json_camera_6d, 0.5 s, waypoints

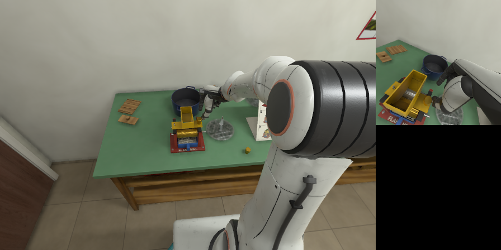R 69 -61 856, -27 66 70, -9 -74 66, 21, tips 18 39 175, 22 100 178, 9 62 105, -14 57 94, -30 55 85. Base. Head -5 48. Camera 767, 0 -67 -74
{"arm": {"position": [0.069, -0.061, 0.856], "rotation": [-0.959, -0.111, -0.262, -0.095, -0.744, 0.661], "gripper": 0.021, "thumb": [0.018, 0.039, 0.175], "index": [0.022, 0.100, 0.178], "middle": [0.009, 0.062, 0.105], "ring": [-0.014, 0.057, 0.094], "little": [-0.030, 0.055, 0.085]}, "base": [0.000, 0.000, 0.000], "head": [-0.087, 0.838]}

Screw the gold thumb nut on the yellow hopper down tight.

{"arm": {"position": [0.068, -0.051, 0.847], "rotation": [-0.958, -0.116, -0.263, -0.092, -0.743, 0.663], "gripper": 0.031, "thumb": [0.024, 0.028, 0.177], "index": [0.021, 0.100, 0.178], "middle": [0.009, 0.062, 0.105], "ring": [-0.014, 0.057, 0.094], "little": [-0.030, 0.055, 0.084]}, "base": [0.000, 0.000, 0.001], "head": [-0.087, 0.838]}
